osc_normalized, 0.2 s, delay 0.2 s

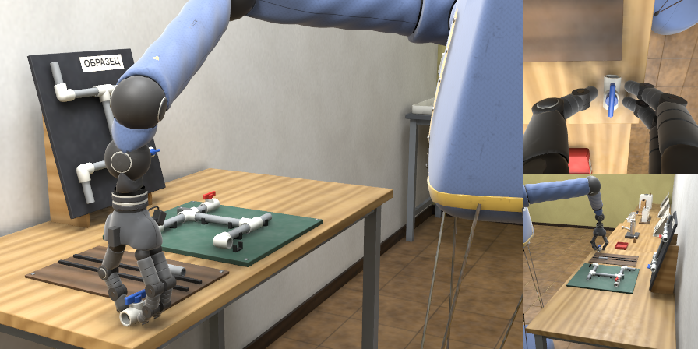R 656 348 23, 0 -1 -100, -95 33 -1, 43, tips 0 -34 176, 15 32 178, -15 32 178. Base. Camera 129 1412 514, 26 -94 -22, -96 -26 -1

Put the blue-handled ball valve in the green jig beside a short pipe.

[0.000, 0.000, 0.000, 0.000, 0.000, 0.000, 0.74, 0.000, 0.044, 0.000, 0.000, -0.050, 0.000, 0.000, -0.050, 0.000, 0.000, 0.000, 0.000]
